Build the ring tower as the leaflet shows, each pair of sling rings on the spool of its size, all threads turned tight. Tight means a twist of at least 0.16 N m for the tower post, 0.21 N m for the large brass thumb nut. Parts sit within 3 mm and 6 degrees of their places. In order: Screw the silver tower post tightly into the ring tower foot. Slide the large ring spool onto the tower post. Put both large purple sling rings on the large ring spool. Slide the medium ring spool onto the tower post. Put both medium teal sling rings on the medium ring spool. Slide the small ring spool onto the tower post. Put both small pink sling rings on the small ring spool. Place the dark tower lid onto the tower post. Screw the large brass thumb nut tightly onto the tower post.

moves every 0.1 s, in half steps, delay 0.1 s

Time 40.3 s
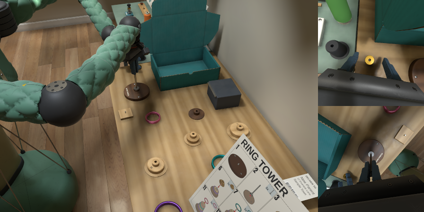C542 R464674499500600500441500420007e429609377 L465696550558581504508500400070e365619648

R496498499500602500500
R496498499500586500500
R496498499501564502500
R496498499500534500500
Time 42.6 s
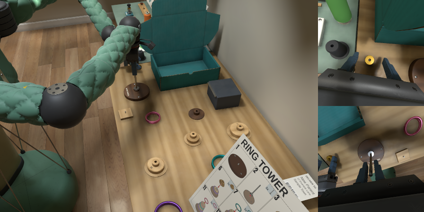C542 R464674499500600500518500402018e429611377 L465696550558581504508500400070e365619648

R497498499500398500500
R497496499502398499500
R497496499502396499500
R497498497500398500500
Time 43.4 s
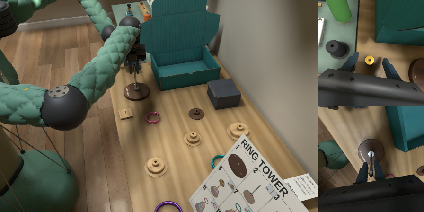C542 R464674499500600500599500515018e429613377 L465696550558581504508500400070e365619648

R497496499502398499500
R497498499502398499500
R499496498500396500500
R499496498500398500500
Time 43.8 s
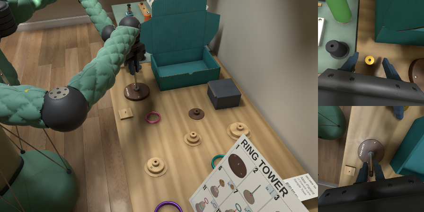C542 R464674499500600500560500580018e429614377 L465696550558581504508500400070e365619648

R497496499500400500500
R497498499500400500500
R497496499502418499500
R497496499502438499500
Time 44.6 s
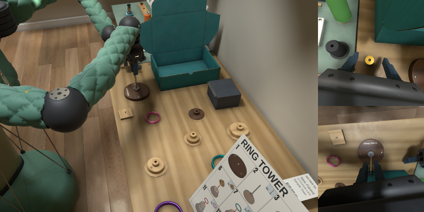C542 R464674499500600500459500591018e430614377 L465696550558581504508500400070e365619648

R497496497500500500482
hold
hold
hold
hold
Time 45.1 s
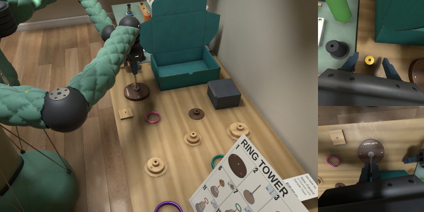C542 R464674499500600500459500591008e429614377 L465696550558581504508500400070e365619648

hold
R499498498500514500500
R499498498500540500500e502498512
R497498499500566500500
R499498498500586500500
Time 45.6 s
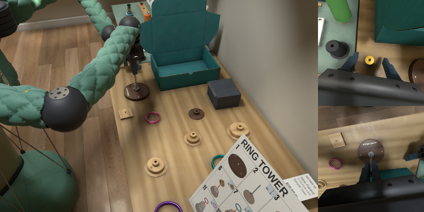C542 R464674499500600500472500596007e429613377 L465696550558581504508500400070e365620648

R499498498500596500500
R499498498500602500500
R499498498500604500500
R499498498500604500500
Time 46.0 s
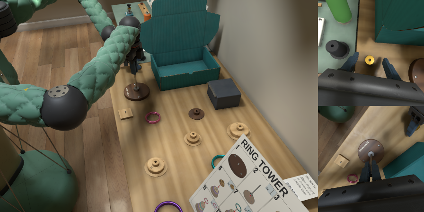C542 R464674499500600500540500591007e429613377 L465696550558581504508500400070e365620648

R499498496500604500500
R499498496500600500500
R499498496500604500500
R497498497500604500500
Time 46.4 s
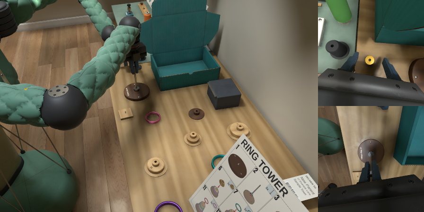C542 R464674499500600500593500537007e429612377 L465696550558581504508500400070e365620648

R497498497500602500500
R497498497500604500500
R497498497500602500500
R497498497500600500500
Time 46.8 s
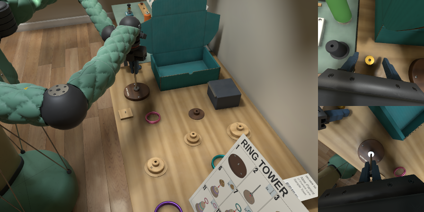C542 R464674499500600500592500461007e429612377 L465696550558581504508500400070e365620648

R497498497500602500500
R495498498500604500500
R495498498500604500500
R495498498500602500500
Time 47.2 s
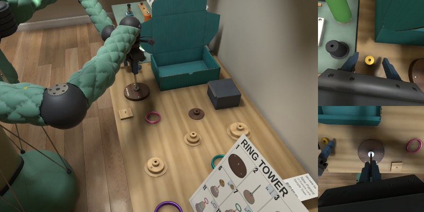C542 R464674499500600500539500408007e429611377 L465696550558581504508500400070e365620648

R495498498500604500500
R495498498500602500500
R495498498500602500500
R496498499500604500500
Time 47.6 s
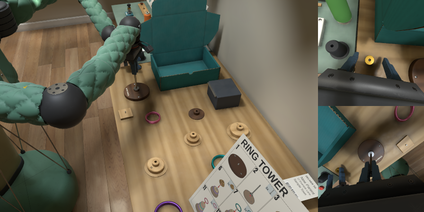C542 R464674499500600500464500407007e429611377 L465696550558581504508500400070e365620648

R496498499500602500500e502498512
R496498499500604500500
R496498499500592500500
R496498499500572500500
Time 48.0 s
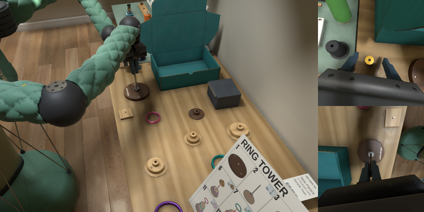C542 R464674499500600500409500460007e429609377 L465696550558581504508500400070e365619648

R496498499500548500500
R496498499500520500500
hold
hold
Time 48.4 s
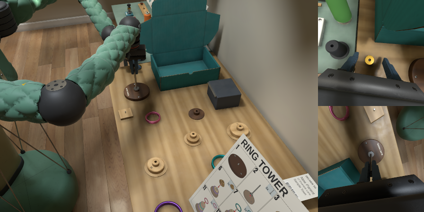C542 R464674499500600500400500496007e429608377 L465696550558581504508500400070e365620648

R496498501500472500511
R496498501500440500500
R496498499500414500500
R496498499500398500500
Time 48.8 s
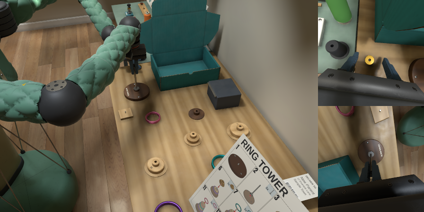C542 R464674499500600500403500476009e429609377 L465696550558581504508500400070e365620648

R499498498500390500500
R499498498500390500500
R497496499500388500500
R497496499500388500500
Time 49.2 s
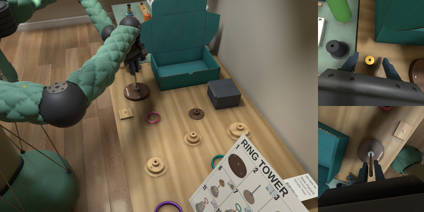C542 R464674499500600500449500414018e429610378 L465696550558581504508500400070e365620648

R497496499502390499500
R497496499502390499500
R497496499500392500500
R497498499500390500500
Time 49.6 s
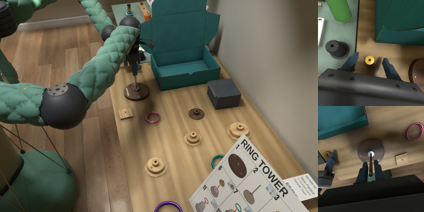C542 R464674499500600500529500404018e429612377 L465696550558581504508500400070e365620648

R497498499500390500500
R497498499500388500500
R497496499500390500500
R497496497500388500500
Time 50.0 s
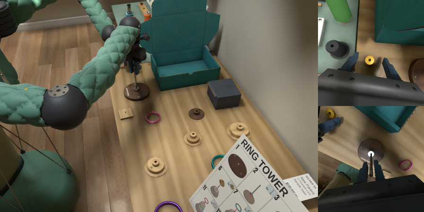C542 R464674499500600500590500457018e430613377 L465696550558581504508500400070e365620648

R497498497502392499500
R499498498502392499500
R499496498500390500500
R497496499500390500500
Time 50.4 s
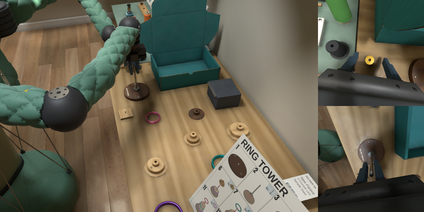C542 R464674499500600500593500538018e429614377 L465696550558581504508500400070e365620648

R497496499500390500500
R497496499500394500500e502500512
R497496499500412500500
R497496499500432500500
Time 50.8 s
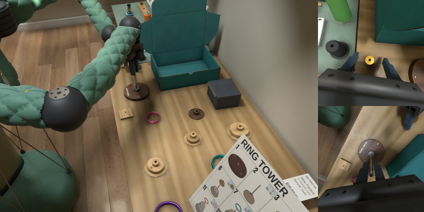C542 R464674499500600500536500593018e429613377 L465696550558581504508500400070e365620648

R497498499500464500500
hold
R497498499502498499500
hold
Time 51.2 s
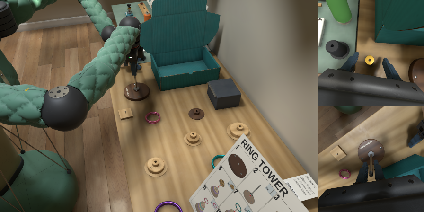C542 R464674499500600500505500600018e429613377 L465696550558581504508500400070e365620648

hold
R497496499500500500482
hold
hold
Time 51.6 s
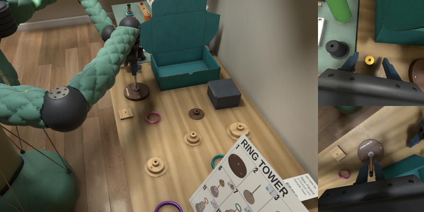C542 R464674499500600500504500600018e429614377 L465696550558581504508500400070e365620648

hold
R499496498500506500500
R499496498500528500500
R497496499499554498500
